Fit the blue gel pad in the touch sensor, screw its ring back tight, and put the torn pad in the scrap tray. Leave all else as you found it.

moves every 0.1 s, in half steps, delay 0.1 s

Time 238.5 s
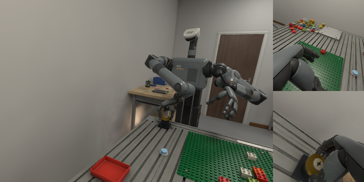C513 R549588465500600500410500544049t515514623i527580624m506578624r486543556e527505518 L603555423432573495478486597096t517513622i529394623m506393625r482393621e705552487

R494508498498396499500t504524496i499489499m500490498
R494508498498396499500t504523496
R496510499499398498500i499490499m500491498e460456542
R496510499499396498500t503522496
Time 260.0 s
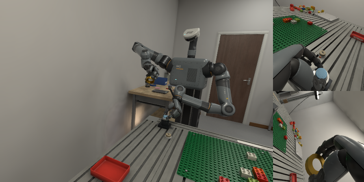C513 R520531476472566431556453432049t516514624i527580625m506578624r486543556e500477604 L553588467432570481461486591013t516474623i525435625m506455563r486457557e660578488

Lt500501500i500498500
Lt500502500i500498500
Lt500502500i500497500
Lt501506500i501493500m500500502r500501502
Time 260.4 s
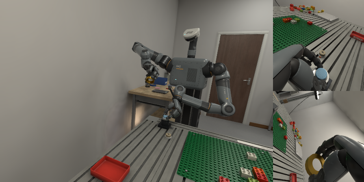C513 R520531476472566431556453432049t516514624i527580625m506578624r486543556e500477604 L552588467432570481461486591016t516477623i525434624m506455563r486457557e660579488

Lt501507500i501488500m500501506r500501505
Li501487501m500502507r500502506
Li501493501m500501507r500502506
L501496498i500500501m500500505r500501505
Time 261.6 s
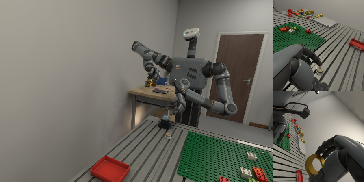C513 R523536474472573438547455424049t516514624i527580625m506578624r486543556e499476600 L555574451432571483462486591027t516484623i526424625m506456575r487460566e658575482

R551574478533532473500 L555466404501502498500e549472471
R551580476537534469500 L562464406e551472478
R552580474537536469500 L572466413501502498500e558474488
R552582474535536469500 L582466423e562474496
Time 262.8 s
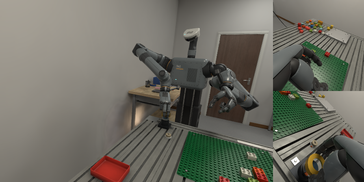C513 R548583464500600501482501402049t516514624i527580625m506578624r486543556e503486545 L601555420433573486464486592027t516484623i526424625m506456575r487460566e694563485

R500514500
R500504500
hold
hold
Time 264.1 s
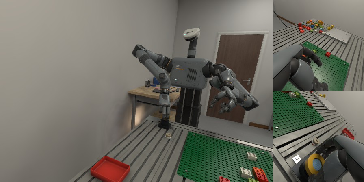C513 R548587465500600500482500402049t517514623i527581625m506578624r486543556e503488544 L602555420434573486464486592027t516484623i526424625m506456575r487460566e694563486

R500504500500504500500
R502502501500514500500
R504500501500524500500
R501500502499530502500
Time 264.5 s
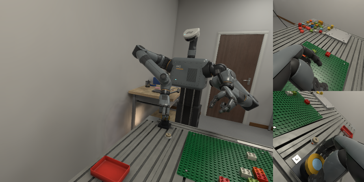C513 R548588465500600500472500404049t517514623i527581625m506578624r486543556e504490542 L601555420434573486464486592027t516484623i526424625m506456575r487460566e694563486

R499500502499532502500
R498500501500530500500
R498500499500530500500
R498500499500530500500e517500478
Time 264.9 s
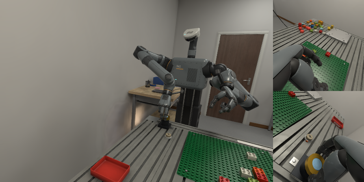C513 R548588465500600500453500412049t517514623i527581625m506578624r486543556e505491539 L602555420434573486464486592027t516484623i526424625m506456575r487460566e694563486

R496500499499526502500
R497500497501504502500t500521497i500489499
R499500498502482501500
R499500498500470500500
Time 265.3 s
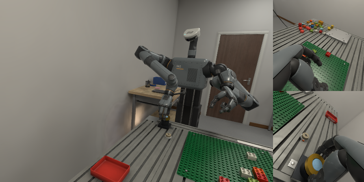C513 R548588464500600500444500417049t517514623i527580625m506578624r486543556e508491536 L602555420434573486464486592027t516484623i526424625m506456575r487460566e694563486

R500500500498468499500i500490499
R499500502498468499500i500490499
R499502502500468500500i500490499
R499502502500468500500i500490499
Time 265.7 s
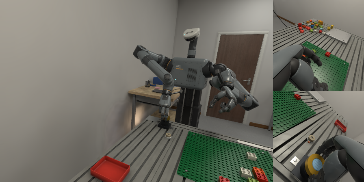C513 R548588464499600500466499406049t516514624i527580625m506578624r486543556e505490540 L602555420434573486464486592027t516484623i526424625m506456575r487460566e694563486

R498502499501470498500
R500502500501482498500
hold
R502502501500496500500t496522496i500489499
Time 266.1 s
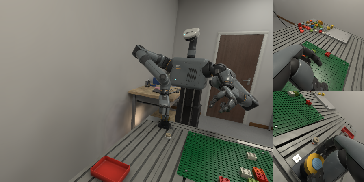C513 R547588465500600500481500402049t520514624i527581625m506577624r486543556e504489543 L601555420434573486464486592027t516484623i526424625m506456575r487460566e694563486

hold
R502502501500504500500
R502502501502542501500
R500502500502584501500
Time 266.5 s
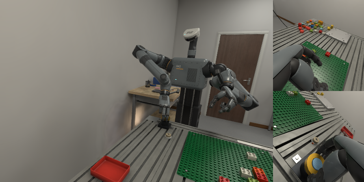C513 R547588465500600500474500403049t518514624i527581625m506578624r486543556e504489543 L601555420434573486464486592027t516484623i526424625m506456575r487460566e694563486

R498502499502602501500
R496502499501604502500
R494502498501606502500
R494502498501608502500t503521497i500490499
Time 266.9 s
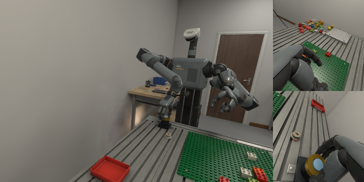C513 R548588465500600500410500457049t514514623i527580625m506578624r486543556e514497528 L602555420434573486464486592027t516484623i526424625m506456575r487460566e694563486

R494502498502608501500
R494502498500606500500
R494500498500606500500t504521497i500492499m500492498
R494502498502608501500e542530471
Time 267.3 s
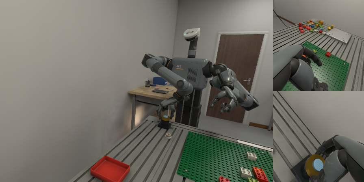C513 R548588465500600500404500526049t514513624i526579625m506578624r486543556e522505521 L602555420434573486464486592027t516484623i526424625m506456575r487460566e694563486

R494502498502606501500t504520497i500493499e541514477
R494500498501606502500t504520497i500493499
R494500498499606502500i500493499
R492500498500606500500t505521497i500492499
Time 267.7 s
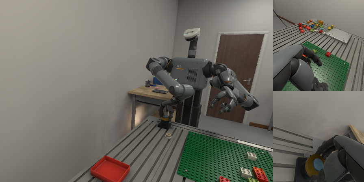C513 R549588465499600500452499588049t514513624i527579625m506578624r486543556e530511516 L602555420434573486464486592027t516484623i526424625m506456575r487460566e694563486

R492498498500608500500t505522497i500490499m500490498
R492498498500608500500t505523496i500490499
R492498498500608500500i500490499
R492496500500608500500
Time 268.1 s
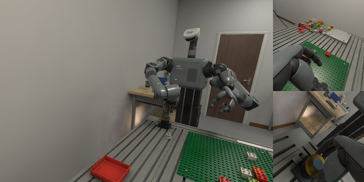C513 R549589465500600500531500595049t515514623i527580625m506579624r486543556e527520519 L602555420434573486464485592027t516484623i526424625m506456575r487460566e694563486

R492496500500608500500e429514556
R494496500500608500500t504521497e425516569
R494494500500608500500
R496494501498608499500
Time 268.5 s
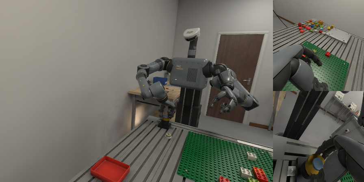C513 R548589465499600501594501533049t516515624i527581625m506579625r486543556e509526534 L602555420434573486464485592027t516484623i526424625m506456575r487460566e694563486

R496494501498608499500t504519497
R496494501499608498500t503515498i500492499m500492498
R498494501499606498500t501505500i500497500m500497500
R499494502499600498500t499500500i500501500m500501500
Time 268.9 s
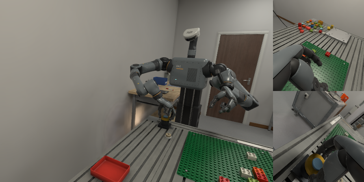C513 R548589465499600501589501454050t517514624i527581625m506579625r486543556e497524552 L601555420434573486464485592027t516484623i526424625m506456575r487460566e694563486

R500494500499564498500t499499500i500501500m500501500
R498496499498518499500t500499500i500502500m500502500
R497498497498464499500t500498500i500502500m500502500e510530488
R497500497500418500500t500494500i500505500m500506500r500499502
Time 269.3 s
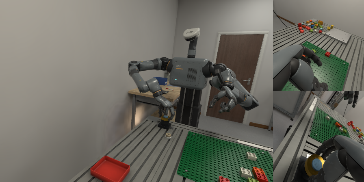C513 R547588465499600500576501435054t516512624i527583625m506581625r486543556e495520556 L602555420434573486464486592027t516484623i526424625m506456575r487460566e694563486

R498502499498396499500t501493500i501506500m500507500r500499505
R499500498498394499500i500504500r500498506
R501500498498392499500i500501500m500502500r500498506
R501500498499394502500r500499505
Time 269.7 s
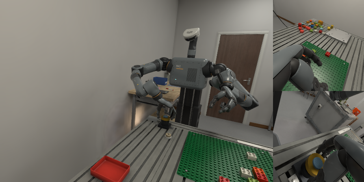C513 R547589465501600500600499506066t517506624i527589625m506588625r487541562e502527544 L601555420434574486464486592027t516484623i526424625m506456575r487460566e694563486

R500500500499394502500r500500504
R500500500499394502500
R500500500499392502500
R498500499497394503500
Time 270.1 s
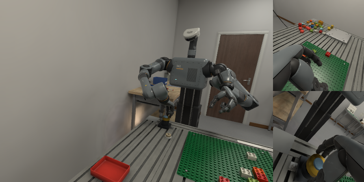C513 R548589465501600500564499577067t517505624i527588625m506588625r487540566e517525526 L602555420434574486464486592027t516484623i526424625m506456575r487460566e694563486

R498500499497392503500
R498500501499394504500
R498500501499394504500
R498500499499392502500
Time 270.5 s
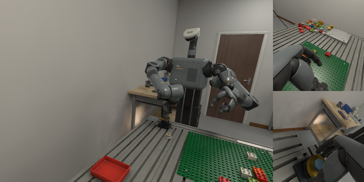C513 R548589465501600500488500599067t517505624i527588625m506588625r487540566e528519518 L602555420434573486464486592027t516484623i526424625m506456575r487460566e694563486

R498500499499394502500e501444496
R499500502498394501500
R499500504498396499500
R499500502500396500500
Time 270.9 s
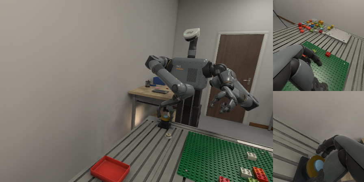C513 R548589464500600500419500558067t517505624i527588625m506588625r487540566e528507517 L602555420434573486464485592027t516484623i526424625m506456575r487460566e694563486

R498498501500396500500
R499498502500394500500
R499500502498396499500
R499500502499396498500
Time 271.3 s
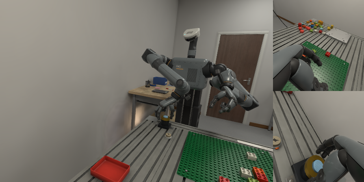C513 R547589464499600500404499472067t517505624i527588625m506588625r487540566e519494524 L602555420434573486464486592027t516484623i526424625m506456575r487460566e694563486

R502498501501396498500
R499500502501396498500t500501500m500498500
R500500500499394498500t500507500i499494500m500492500e455472559
R500498500499400498500t500511500i499490500m500489500
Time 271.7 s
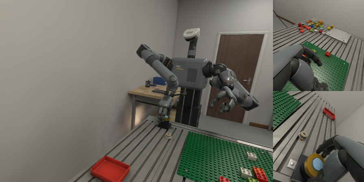C513 R547589465499600501446500416066t517506624i527588625m506587625r487540566e512488533 L602555420434573486464486592027t516484623i526424625m506456575r487460566e694563486

R500498500499436498500t500510500i499490500m500495500
R498498499499478498500t500503500i500501500m500495500
Rt500503499i500498499m500497499
Rt501518497i499490499m500489497r500500498
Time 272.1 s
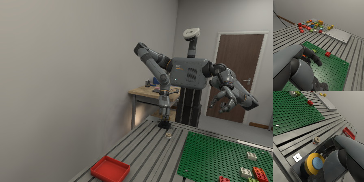C513 R547589465500600500483500402052t517513624i527583625m506579625r487540566e506485541 L601555420434574486464486592027t516484623i526424625m506456575r487460566e694563486

R500500500500506500500t502533493i499483498m500483495r500500497
R500500500500542500500t503537490i499481497m500482494
R498500499500582500500i498480496m500481494r500500497
R499500498501602502500t504533492i499482497m500482495r500500497e543520442
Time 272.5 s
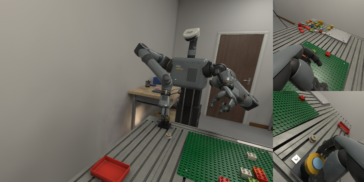C513 R547589465500600500461500408048t516515624i527581625m506578624r487540564e507486539 L601555420434573486464486592027t516484623i526424625m506456575r487460566e694563486

R497500497501606502500t503529493i499485498m500485496
R497500497501608502500t503525495i499488499m500488497r500500497
R497500497501606502500t503520497i499492499m500491498
R495500496501606502500t504517498i500494500m500493499r500501497
